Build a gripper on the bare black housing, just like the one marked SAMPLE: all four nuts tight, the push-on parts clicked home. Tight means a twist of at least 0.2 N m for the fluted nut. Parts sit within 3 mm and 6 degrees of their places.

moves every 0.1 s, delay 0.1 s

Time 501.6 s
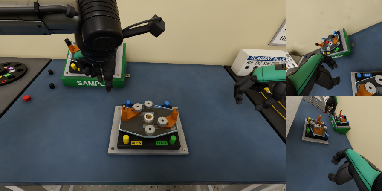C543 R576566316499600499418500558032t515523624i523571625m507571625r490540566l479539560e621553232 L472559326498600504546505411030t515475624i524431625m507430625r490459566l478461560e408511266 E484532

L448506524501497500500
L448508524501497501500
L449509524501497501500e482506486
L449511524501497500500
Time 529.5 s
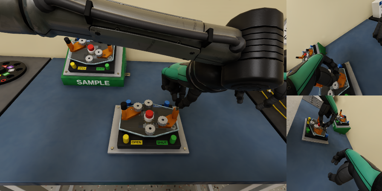C543 R576565316499600499418500558032t515523624i523571625m507571625r490540566l479539560e621553232 L524560310500600507518507402008t515466624i524445625m506442625r490457555l478458550e443504274 E484532

hold
L500502500
L501505500
L501507500
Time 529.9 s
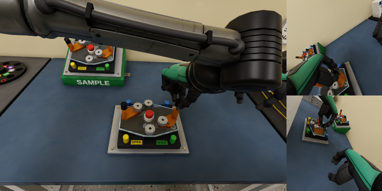C543 R576565316499600499418500558032t515523624i523571625m507571625r490540566l479539560e621553232 L524561310500600507518507402008t515466624i524445625m506442625r490457555l478458550e443504274 E484532

L500507500e500510504
L500505500
hold
Lt501490497m500505498
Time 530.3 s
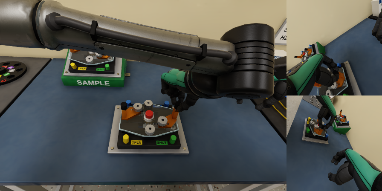C543 R576566316499600499418500558032t515523624i523571625m507571625r490540566l479539560e621553232 L524563310500600507518507402008t515466624i524445625m506442625r490457555l478458550e444507275 E484532

L500501499t501488496i498505498
Lt502484494i498507497m500508496r500500501l500500501
L500502500500504500500t503475490i497512495m499512494
L500504500500509500500t504472488i497514494m499514493
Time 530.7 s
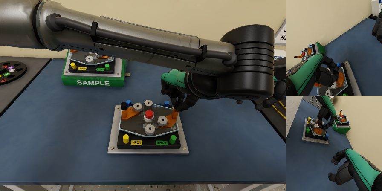C543 R576566316499600499418500558032t515523624i523571625m507571625r490540566l479539560e621553232 L524563310500600507518507402007t515465624i524445625m506442625r490457556l478458551e444507275 E484532

L499506499499513500500t504471487i497515494m499515493e487509502
L499507499499515500500t503472487m500515492r500500499e484516504
L499507500500515500500t503474488m500516492e484518504
L499508500500515500500t501476489i496513494e483510501
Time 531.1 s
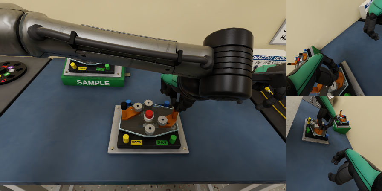C543 R576566316499600499418500558032t515523624i523571625m507571625r490540566l479539560e621553233 L524565310501600507500507400004t516463623i525446625m506441625r490457556l478458551e439510276 E484532

L499510499500516500500t501478491i496511495m500513494e484508500
L498511500499514500500t501480492
L499510500499499500500t501481492i497510495m500512494
L499508500499483500500t500482493i497510496m500512495
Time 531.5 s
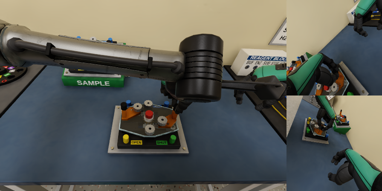C543 R576566316499600499418500558032t515523624i523571625m507571625r490540566l479539560e621553233 L524566310503600507481507402005t516463623i524446625m506441625r490457556l478458551e432514276 E484532

L500508500499473501500
L499508501499472501500t501480492i497511496m499515493
L498507500500481501500t502479491m499517492
Li498508497m499516492
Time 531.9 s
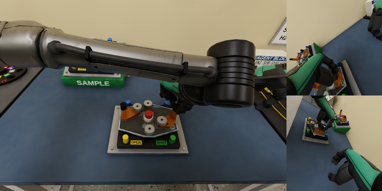C543 R576566316499600499418500558032t515523624i523571625m507571625r490540566l479539560e621553233 L524567310500600507515507401004t515463623i523449624m506440625r490457556l478458551e440514277 E484532

Li499505497m499515493
hold
Lt501480492i499505498
Lt501485495i499504499m499513495
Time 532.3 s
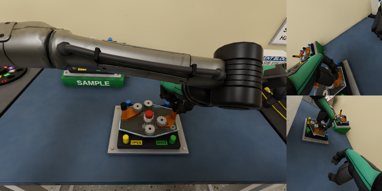C543 R576566316499600499418500558032t515523624i523571625m507571625r490540566l479539560e621553232 L524567310500600508517508402003t515462623i523449624m506439625r490457556l478458551e443514277 E484532

L498503499499499500500t500495499i499501500m500505499
L498502499499498500500t500501500i500499500m501500500e503496499
L498502500m500499500e503496499
Lt500502499i500499499m500498499e501500500
Lt500502500i500498500m500498500
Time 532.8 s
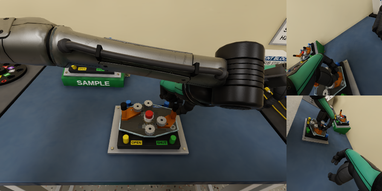C543 R576566316499600499418500558032t515523624i523571625m507571625r490540566l479539560e621553232 L524567310500600508519507402007t515465623i523448624m507437626r490457556l478458551e443512277 E484532

Lt500505500i500493500m500496500r500501501l500501501
Lt500506501i501488501r500503503
Li500487501m500499500r500502506l501501503
L500499499i500493501m500501500r500501504l501502506
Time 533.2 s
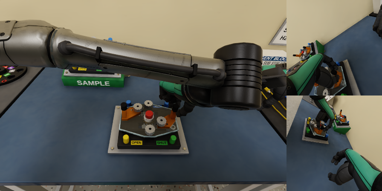C543 R576566316499600499418500558032t515523624i523571625m507571625r490540566l479539560e621553232 L524568310500600507519507402019t515470623i524438624m506433626r490459558l477459552e443513277 E484532

L500495500t500506501i500494501m500497500r500500503
L499487500500499500500r500500502l500500503
L495475503499495500500r500500502l501500502
Re500499500 L489463507499488500500r500500502e503477492
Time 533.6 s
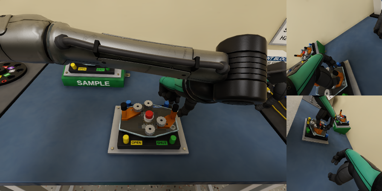C543 R576566316499600499418500558032t515523624i523571625m507571625r490540566l479539560e621553232 L524564310499600507520507402030t515475624i524431625m506431626r490460562l478460558e443512277 E484532

L480463513499476500500r500500502e508471490
L470476519499464500500r500500502l500500501
L466501521498460500500r500500502
L468525520498463500500
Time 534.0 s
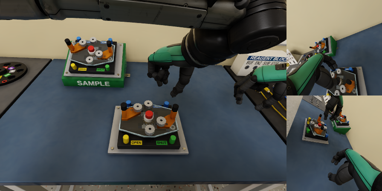C543 R576566316499600499418500558032t515523624i523571625m507571625r490540566l479539560e621553233 L514553317498600505555505417031t515476625i524430625m506431626r490460565l479461559e445504274 E484532

L476539515498472500500
L487540508499484500500
L495532503500493500500
L499522500
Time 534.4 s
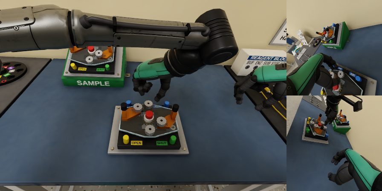C543 R576566316499600499418500558032t515523624i523571625m507571625r490540566l479539560e621553232 L506567321497600502580503440031t515476625i524430625m506430626r490460566l479461560e447512276 E484532

L499512500
L500505500
L500501500
hold
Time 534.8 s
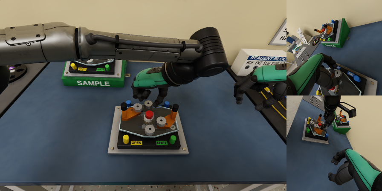C543 R576566316499600499418500558032t515523624i523571625m507571625r490540566l479539560e621553232 L506572322497600502580503441031t515476625i524430625m506430626r490460566l479461560e448516277 E484532

hold
L499505499t500499500i500501500
L499509499
L499510499
L500507499
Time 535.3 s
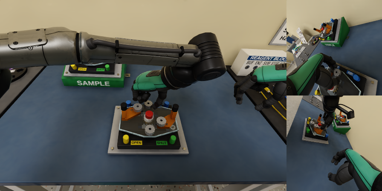C543 R576566316499600499418500558032t515523624i523571625m507571625r490540566l479539560e621553232 L506574321497600502580503441030t515476625i524431625m506430626r490460566l479461560e447517278 E484532

hold
L500501500
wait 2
Lt500497500i500503500m500503500
L500499500500501500500t500495500i500505500m500506500
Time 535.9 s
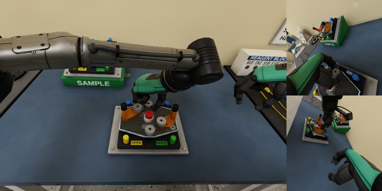C543 R576566316499600499418500558032t515523624i523571625m507571625r490540566l479539560e621553232 L506576321497600502580503441030t515475625i524431625m506431626r490460566l479461560e447518278 E484532

L500499500500502500500t500495500i500505500
L499499500500502500500t500495500i500503500m500506500
L500500499500503500500t501492498i499504499m500504498
L500500499500505500500t502475491i498512496m499511495r500500498l500500498
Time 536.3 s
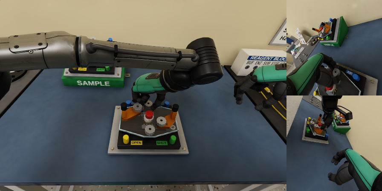C543 R576566316499600499418500558032t515523624i523571625m507571625r490540566l479539560e621553232 L506575322497600502579503439022t515472625i524435626m507436626r490460566l479461560e447517278 E484532

L500500499500514500500t504461481i497520492m499518490r500500497l501500497e487504501
L499499500500522500500t504462481i497521492r500500497
L499499500500527500500t504462481i496522491m499519491r500500497l501499497e473506500
L499499501500529500500r500500497
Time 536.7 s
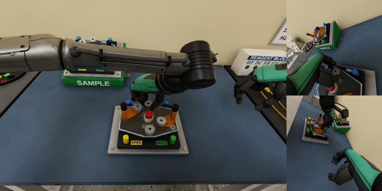C543 R576566316499600499418500558032t515523624i523571625m507571625r490540566l479539560e621553232 L506576321498600502563503423017t518468624i525435625m506438625r490460563l479461557e442518278 E484532

L499499501500529500500t500464483i497522492m499517492r500500497l500500498
L500499501500527500500t498466484i498521492m500514493r500500497l500500498e472505496
L500498501500518500500t494468486i498520493m501511495l500500498
Lt492471488i497518494m501509496r500499497l500499498
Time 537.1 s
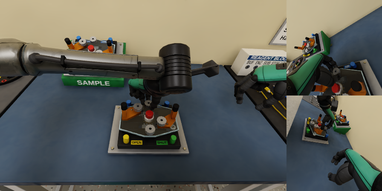C543 R576566316499600499418500558032t515523624i523571625m507571625r490540566l479539560e621553232 L505576321498600503530503405015t524468624i523435625m504441624r490460559l479460554e431520277 E484532

Lt489473489m502507496l500499498
Lt488475489i498517494m501507496
Lt495483494i499513496m501505497
L501499501501496499500t496494498i500504499m500502499
L501499501501492499500t501500500i500499500m499500500r500500501l500500501
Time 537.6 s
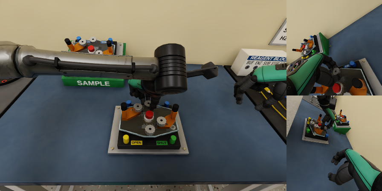C543 R576566316499600499418500558032t515523624i523571625m507571625r490540566l479539560e621553232 L505576321498600502528503404016t524468624i523434626m505440625r490459557l478459552e429521277 E484532

L502499500500494500500t500501500i500498500m499499500
L501499500i500498500m500498500
L501499500500499500500t500501500i500497500m500498500
Lt498505500i500495500m500493500r500500501l500501501
